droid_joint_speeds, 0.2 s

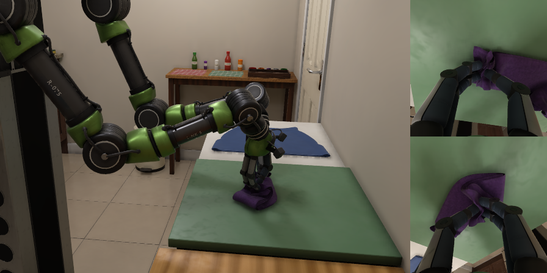R joints -24 24 87 19 -77 152, 595 53 178, -1 0 -100, -58 -81 1, 0, tips 0 -6 144, 12 8 146, -12 9 147. L joints 6 16 94 40 -95 115, 579 200 146, 1 -2 -100, 37 -93 2, 2, tips 0 17 144, 12 -2 146, -12 -1 146. Torso joints 589. Base. Camera 705 -937 647, -24 92 -32, 97 26 2

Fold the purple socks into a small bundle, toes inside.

[-0.02, 0.00, -0.23, 0.01, 0.22, -0.06, 1.00, 0.000, -0.005, 0.002, 0.000, 0.000, 0.000, 0.000, 0.005, 0.003, 0.00, 0.00, 0.00, 0.00, 0.00, 0.00, 1.00, 0.000, 0.000, 0.000, 0.000, 0.000, 0.000, 0.000, 0.000, 0.000, 0.000, 0.000, 0.000, 0.00]
